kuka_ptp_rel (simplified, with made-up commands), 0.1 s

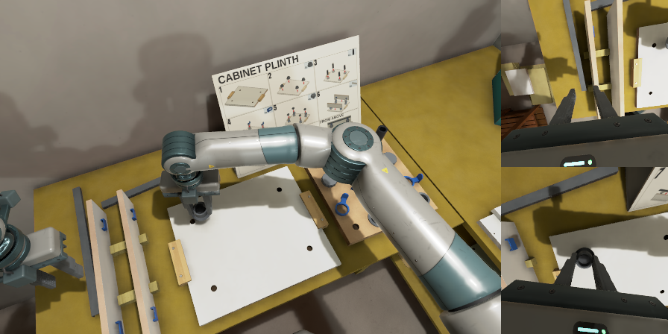R joints 92 -1 -88 74 -89 93 -85, 619 117 71, 0 0 -100, -34 -94 0, 38. L joints 132 63 -124 108 108 -88 39, 531 423 169, 0 0 -100, 0 -100 0, 44. Torso joints 602. Base. Camera 245 114 817, 50 -19 -84, -37 -93 -1

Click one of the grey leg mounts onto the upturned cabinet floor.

R: PTP_REL {A1 -0.46, A2 -0.68, A3 -0.31, A4 -0.94, A5 -0.37, A6 -0.43, A7 -0.29}
R: GRIP(0.0)
